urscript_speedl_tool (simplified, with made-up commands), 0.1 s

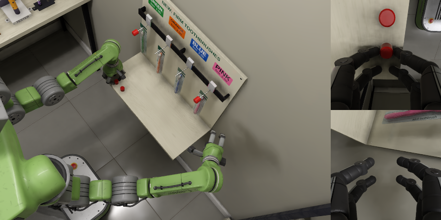R 300 1128 355, 27 64 72, 22 -77 60, 36, tips 18 -26 147, 18 26 146, -18 26 147, -18 -26 147. L -128 1369 747, 0 100 0, -77 0 -64, 19, tips 19 18 147, 18 -17 147, -18 -14 146, -18 13 147. Base. Camera 1389, 9 92 39, 100 -10 0

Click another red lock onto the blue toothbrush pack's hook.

right: speedl(in_tool([0.000, 0.000, 0.000, 0.00, 0.00, 0.00]), a=5)
right: rq_move(182)
right: set_thumb([0.000, 0.000, 0.000])
right: set_index([0.000, 0.000, 0.000])
right: set_middle([0.000, 0.000, 0.000])
right: set_ring([0.000, 0.000, 0.000])
left: speedl(in_tool([0.000, 0.000, 0.000, 0.00, 0.00, 0.00]), a=5)
left: rq_move(214)
left: set_thumb([0.000, 0.000, 0.000])
left: set_index([0.000, 0.000, 0.000])
left: set_middle([0.000, 0.015, 0.000])
left: set_ring([0.000, -0.015, 0.000])
set_base([0.000, 0.000, 0.00])
